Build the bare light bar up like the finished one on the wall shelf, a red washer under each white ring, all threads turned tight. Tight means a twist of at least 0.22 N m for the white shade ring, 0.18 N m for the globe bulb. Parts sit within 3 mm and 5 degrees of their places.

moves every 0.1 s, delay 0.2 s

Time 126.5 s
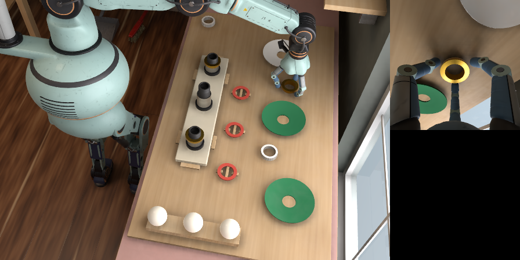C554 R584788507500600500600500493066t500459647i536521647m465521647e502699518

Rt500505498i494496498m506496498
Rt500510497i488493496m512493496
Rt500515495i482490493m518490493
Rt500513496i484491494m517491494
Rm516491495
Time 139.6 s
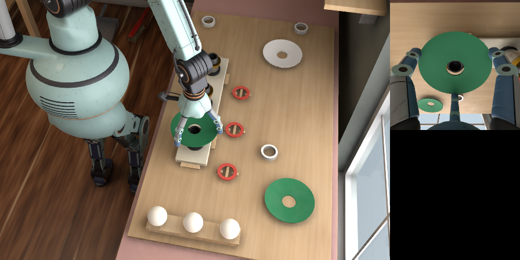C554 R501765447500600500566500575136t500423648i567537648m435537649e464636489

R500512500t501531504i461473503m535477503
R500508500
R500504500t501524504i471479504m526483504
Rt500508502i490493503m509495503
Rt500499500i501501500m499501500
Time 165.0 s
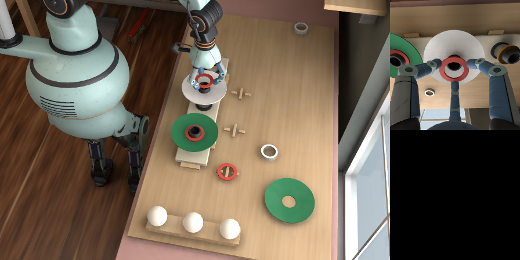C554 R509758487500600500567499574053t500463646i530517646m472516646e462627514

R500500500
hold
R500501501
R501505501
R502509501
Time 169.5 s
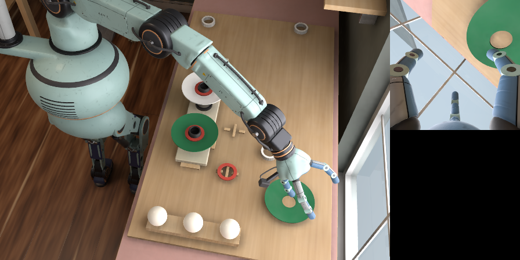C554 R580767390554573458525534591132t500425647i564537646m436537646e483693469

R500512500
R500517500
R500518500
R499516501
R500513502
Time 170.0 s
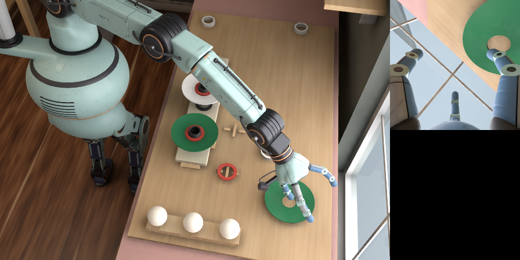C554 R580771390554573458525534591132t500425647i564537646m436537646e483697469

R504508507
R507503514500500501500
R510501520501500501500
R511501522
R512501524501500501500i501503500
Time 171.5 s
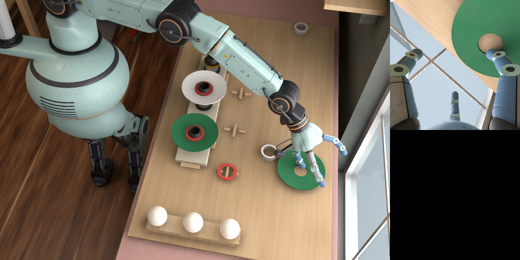C554 R595777420551576460523533592131t500425647i563536647m436537646e492697484

R512502523i503504498
R509502522501500501500
R505502521502500502500
R500503522503500503500
R494504522504500505500
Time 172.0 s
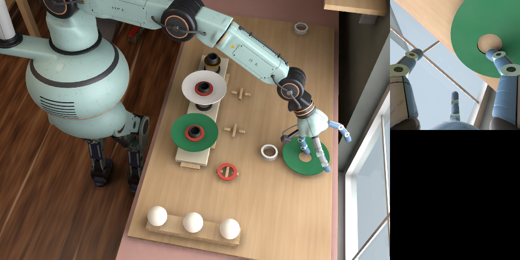C554 R600778432549578462522532592131t500425647i563536646m436537646e495698490

R492505524505500506500i504504499
R491505524506501507500
R491505524506501507500
R491505523505500506500i505504499
R488504519503500504500
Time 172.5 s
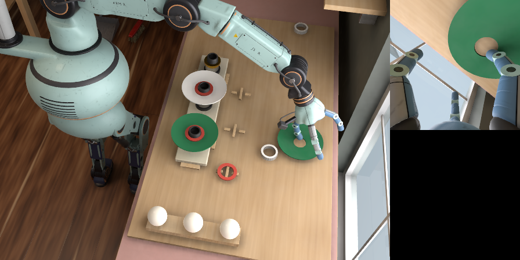C554 R597780445540586468520526595131t500425647i563537647m436537646e497694495

R483503515i505504498
R480502512
R478502512i507504498
R480502510
R484501508i508504498
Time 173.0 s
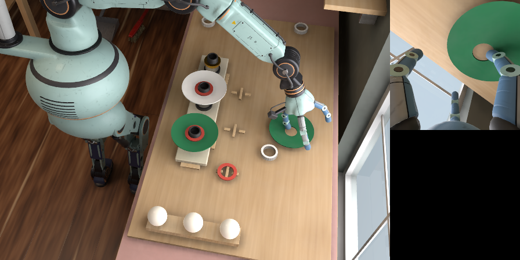C554 R589780454536589472519523596131t500425647i562537647m436537646e496683500

R491495504
R496489501501499501500t500495500i513506497m495503500
R496490502504499506500t500487496i514507495m487508496
R492495506508498512500t500487496i508504497m488507496
R486502510514497519500i502501499
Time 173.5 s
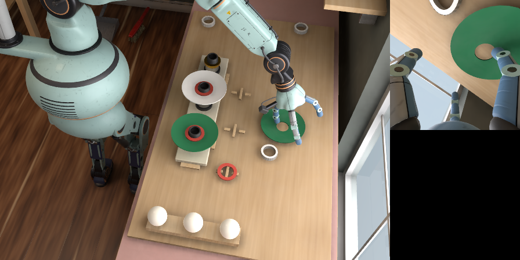C554 R583778457535589472518523596139t500424647i570542645m435538646e494673502

R483505513517497523500i499499500
R485505511515497520500
R490503507510498513500
R494502504505499507500
hold
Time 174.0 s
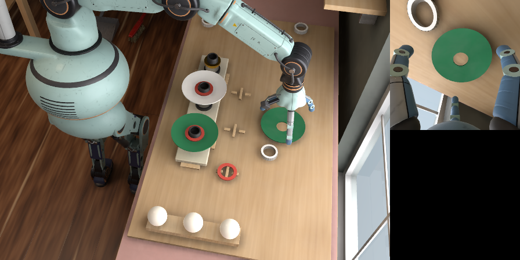C554 R575779463506600495509504599142t500411643i577545643m424544643e496685497

hold
hold
R500505500
R500510502
R500516503
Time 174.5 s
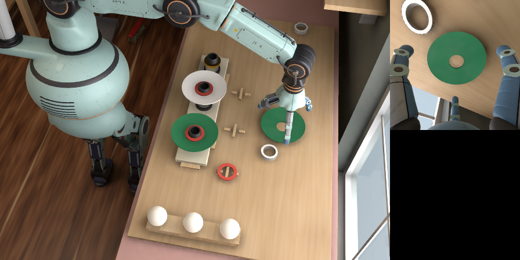C554 R573779464500600500508500600142t500411643i577545643m424544643e497691496

R500520502500499500500
R500516501
R500510500
R500504500
hold
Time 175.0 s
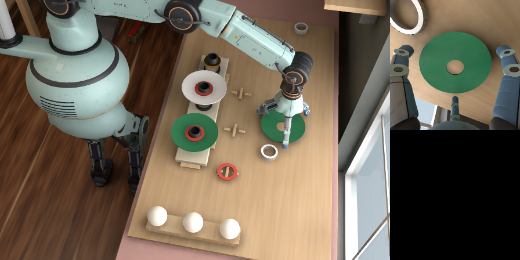C554 R573787465500600500507500600142t500411643i577545643m423544643e497696496

R500500500t500508504i495497503m503498503
Rt500513504i490494504m509495504
Rm510494504
Rt500505501i495497502m506496502
Rt500504502i492495504m510494504
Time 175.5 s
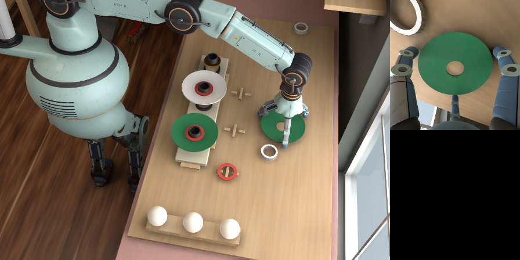C554 R573788465500600500507500600142t500421646i571541645m428542645e497697496

Rt500518505i473484507m528484507
Rt500534505i454473503m547473503
Rt500534504i454474502
Ri456475502m543476502
Rt500533504i457475503m541477502
Rt500532504i458475503m540478502
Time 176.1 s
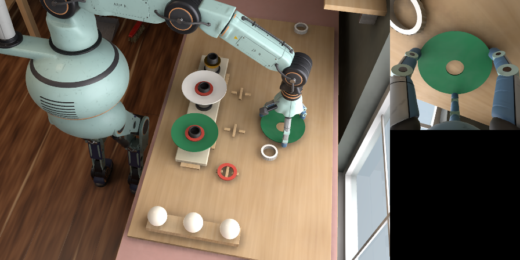C554 R573788465500600500507500600135t500423648i566538648m436537649e497696496

Rt500531504i460475503m539478503
Rt500530504i461476503m538479503
R500500500i462476503m537479503
R500495500
R500488500
R499475501
R497465503500501500500
R492457509500503500500t500529504i463477503m536479503
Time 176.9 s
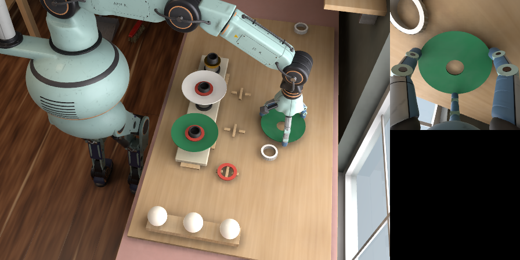C554 R573786465500600500507500600136t500423648i567538648m436537649e497694496

R484456517500505500500
R474463528500509500500
R466474536500511501500
R462485540501512501500
R461490542501513501500
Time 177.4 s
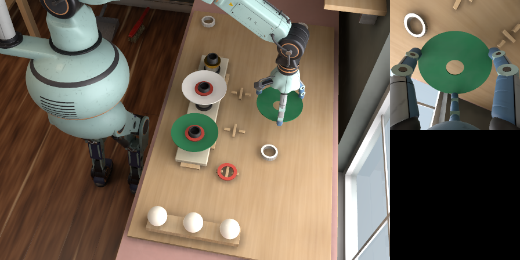C554 R566765473501600499516500599136t500423648i567538648m436537649e492667502

R461492541500513501500t501530504i463476503m535480503
R461493542500513501500
R460493542501513501500
R460492542501513501500
R461492542500513501500
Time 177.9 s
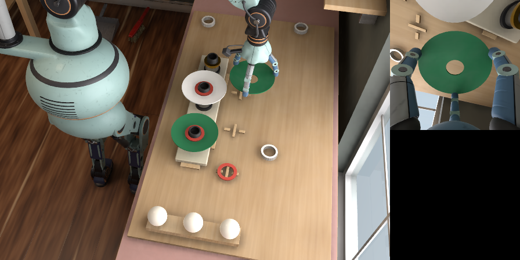C554 R548759492500600499536501593136t500423648i567537648m436537649e480643517

R462493541500513501500
R464496539501512501500
R468499535501510501500t501530504i464475503m534479503
R477509524500507501500
R486518515500505501500
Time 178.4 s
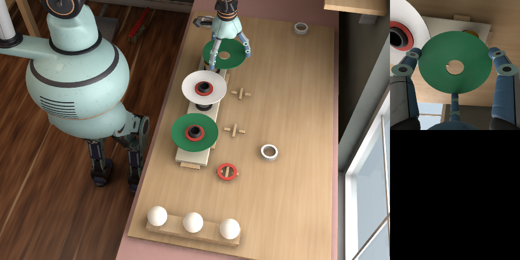C554 R524756517500600499560500580136t500423648i567537648m436537649e466629530

R493518507
R498512502
R500506500
hold
hold
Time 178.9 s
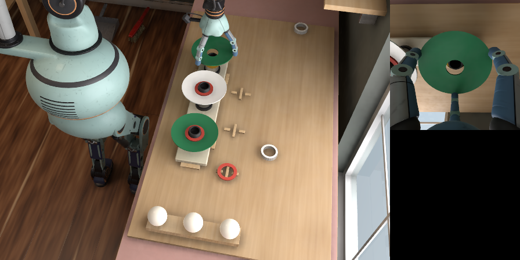C554 R517762525499600499566501575136t500423648i567537648m436537649e466630534

hold
R500504500t501530504m533479503
R500508501t501530504i464475503
R500510501t501530504
R500510500t501531504
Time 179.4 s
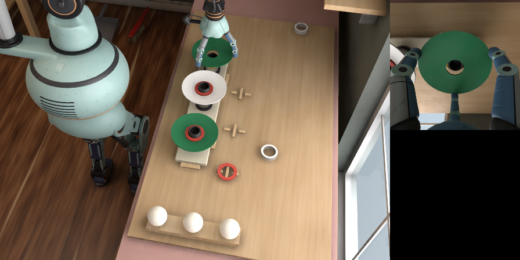C554 R517764525499600499566501575136t500423648i567537648m435536649e467631534

R500511500t501531504
R500512500t501531504
R500508500t502531504m532479503
R500504500t501523504i473481505m524484504
Rt501508502i491494503m508495502
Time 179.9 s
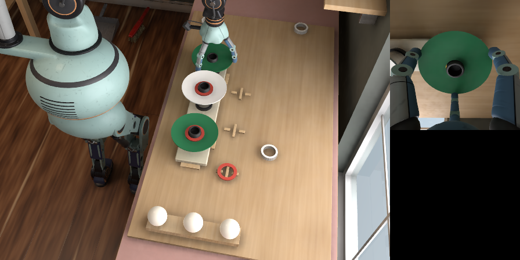C554 R517770525499600499566501575136t500423648i567537648m435536649e471634534

Rt500499500i501501500m499501500
Rt500497500i502501499m497502499
Rt500496500i503502499m497502499
hold
Rt500498499
Rt500498498i501501499m497502499
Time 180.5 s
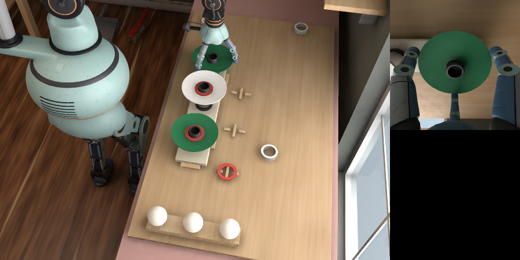C554 R517771525499600499566501575142t500419648i570539647m433538648e472635534

Ri501502499m496502498
Rm496503498
Rt500499499i501502499
Ri501501499
hold
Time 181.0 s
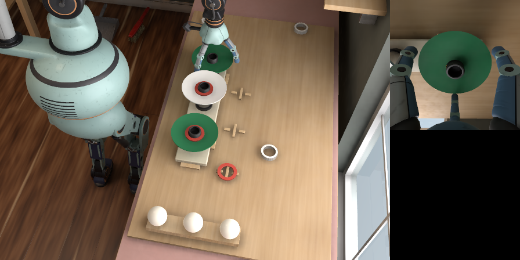C554 R517771525499600499566501575142t500416646i572541646m428541646e472635534

hold
R500494500t500513501i492495501m511494501
R500486500t500515502
R500476499t500513501i487493501m511494500
R500467496500501500500t500508500i489494501m509494500
R501462487500502500500t500505500i489494500m510494500
R502465475500504500500t500504500i490494500m510494500
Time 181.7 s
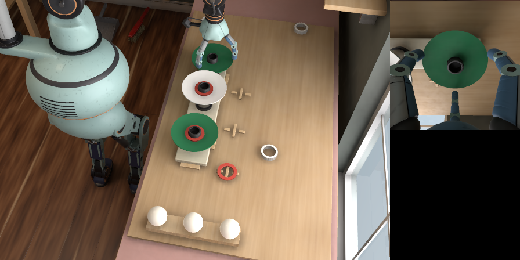C554 R517765525499600499566501575127t500430647i563536646m438536647e468631534

R504477462500506500500t500505500i490494500m510495500
R505490450500508500500t500506500i490494500m510494500
R505501444500508500500t500508500i490494500m509495500
R506506442500509500500t500508500i496498500m504498500
R505509442499509500500t500509500i496498500m504498500
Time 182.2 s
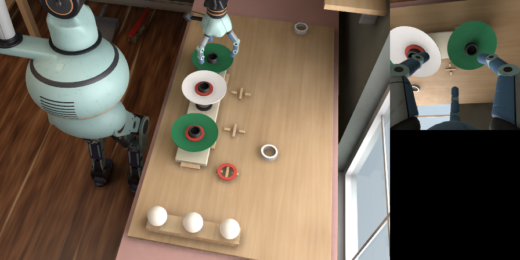C554 R518750509500600500572500569098t500438647i547527647m453527647e461625527

R505509442499509500500t500509500m502499500
R505508443499508500500t500500499i495497500m505497500
R505508443499508500500t500511498i481489496m519489496
R505509442499509499500t500504499i495497499m505497499
R505509442499509499500t500502500i505503500m495503500
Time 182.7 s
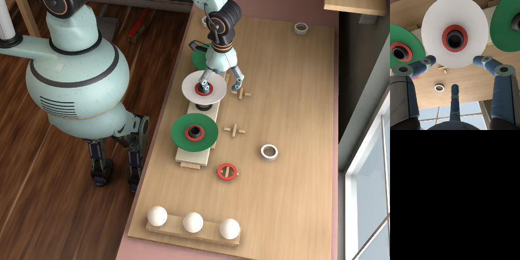C554 R521754478499600500583500556080t500450647i541524647m459524647e467632509

R505508444499509500500
R505508444499509500500i507504501m493504501
R505510443499508500500
R505514445500508499500
R505524453500508499500
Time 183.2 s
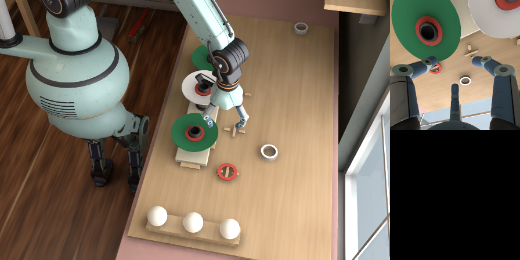C554 R524759446499600500591500542077t500453646i540523646m460523646e472643490

R504533463499506500500
R502536476499503500500
R501532488499502499500
R501524496
R501514500
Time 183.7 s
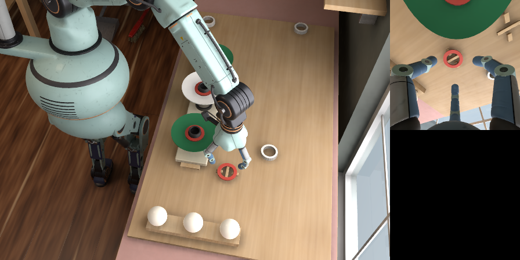C554 R526771424499600501595501531078t500453646i540524647m459523647e475661474

R500506501
hold
hold
R500504500
R501510500
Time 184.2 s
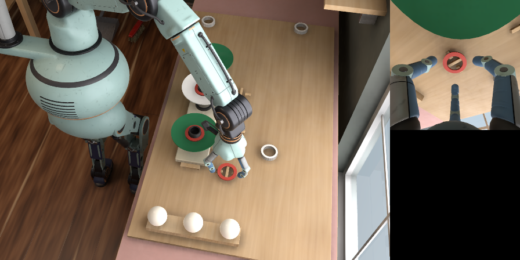C554 R526780422500600500595500530078t500453646i540524647m459523647e477665472

R501516500
R500518499
R500515499
R500509500
hold
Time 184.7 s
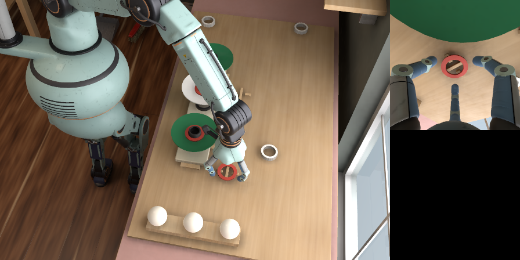C554 R526786422500600500595500530078t500453646i540524647m459523647e478670471

R500502500
hold
R500500500t500512500i490494500m510494500
hold
Rt500511500i490494500m510494500
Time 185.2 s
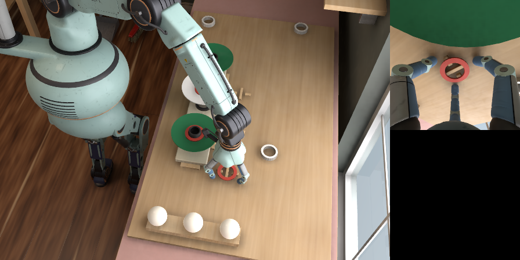C554 R526789422500600500595500530078t500453646i541524647m459523647e478672471

Rt500508498i490494497m510494497
Rt500517494i477487491m523487491
Rt500523491i470483486m529483486
Rt500521493i473485488m526485488
Rt500519493i475486489m525486489
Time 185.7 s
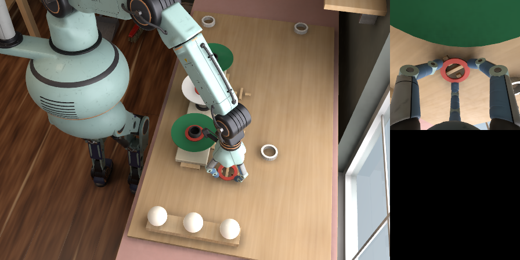C554 R526788422500600500595500530054t500465646i530517646m470517646e478671471

Rt500518494i477487490m523486490
Rt500517495i478488491m522487491
Rt500516495m521487491
R500497500i479489492m520488492
R500491500t500516495i480489492
R499481500
R499470501t500515495
R500460508500499500500m519489493
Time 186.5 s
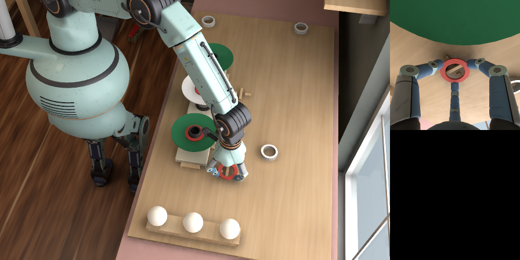C554 R526787422500600500595500530052t500466646i530517646m470517646e478670471

R499454519500497500500
R498458532500495500500
R496470544501493501500
R495480552501492501500
R495487556500492501500
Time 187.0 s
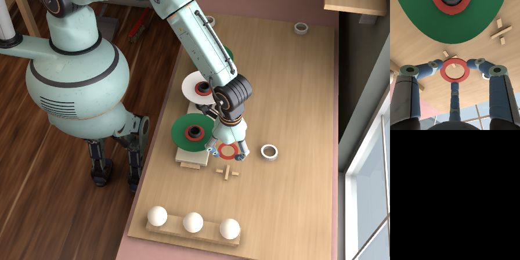C554 R525766430501600499594499534053t500466646i530517646m470517646e474653479

R495490558500491500500
R495491558501491500500
R494491556501491501500
R494491557501491501500
R495491558501491500500
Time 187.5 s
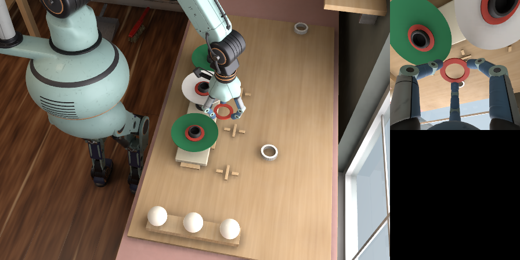C554 R523758460501600499588500548053t500466646i530517646m470517646e470637499

R495491558501492500500
R495491557501492500500
R495491557501491500500
R495491558500491500500
R495493558500491500500
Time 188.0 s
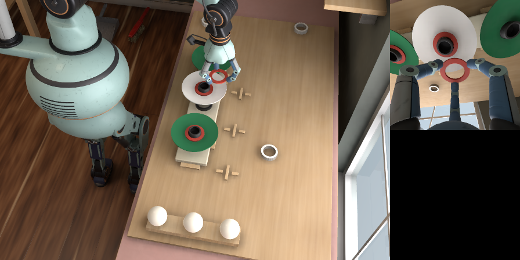C554 R520754491501600500579500562053t500466646i530517646m470517646e465628517

R495502552501492501500
R496514544501493501500
R498525532501495500500
R499531519501497500500
R499527509
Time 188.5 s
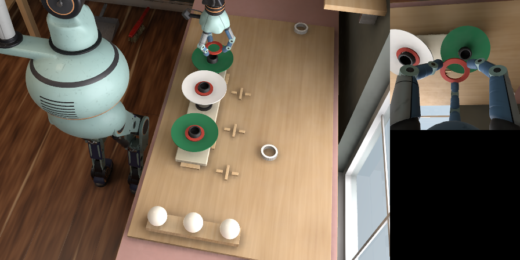C554 R517754520500600499568501573053t500466646i530517646m470517646e461626532

R500518503
R500509500
R500504500
hold
hold
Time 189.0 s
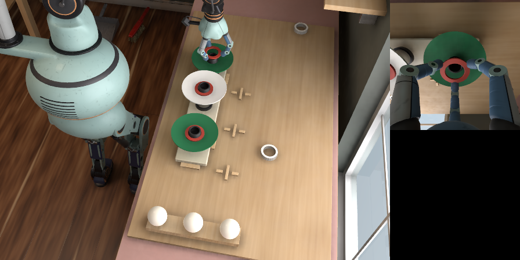C554 R517765525500600500566500575053t500466646i530517646m470517646e468631534

hold
R500504499
R500508499
R500510500
R500509501
R500506500
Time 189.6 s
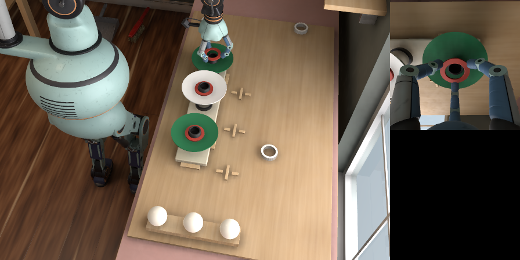C554 R517767525500600500566500575053t500466646i530517646m470517646e469632534

R500503500t500512497i485492495m515491495
Rt500504499i495497499m505497499
Rt500499500i501500500m499500500
Rt500497500i503501500m497502500
Rt500495500i504502500m496502500
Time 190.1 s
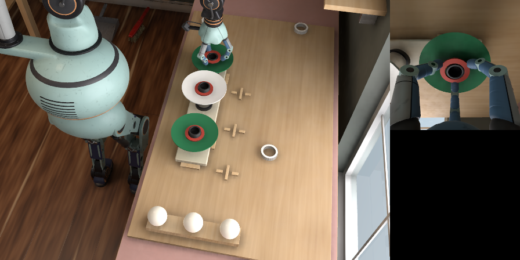C554 R517770525500600500566500575053t500465646i530517646m470517646e471634534

Rt500494500i505504500m495503500
Ri504503500
R500499500t500496500i504503500m496503500
R500493500
R500486501500499500500
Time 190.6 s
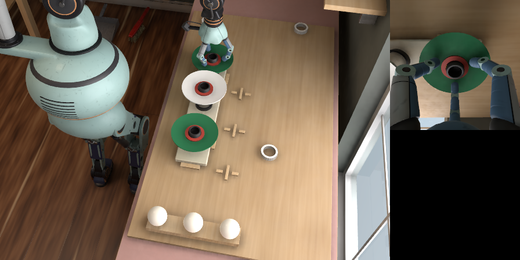C554 R517770525500600500566500575066t500458646i536521646m464520646e471634534

R500477506500497500500
R500472513500495500500
R499477525500491500500t500500501
R499488536500486500500
R499503546500481500500
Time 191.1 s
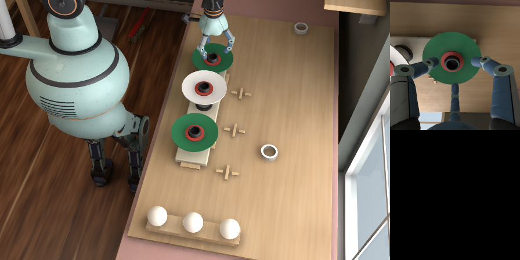C554 R517761528500600500563500578071t500456646i538522646m462522646e465629536

R499515552500479500500
R499521555500478501500
R499521555501478500500
R498521555501478500500
R498521553501478500500
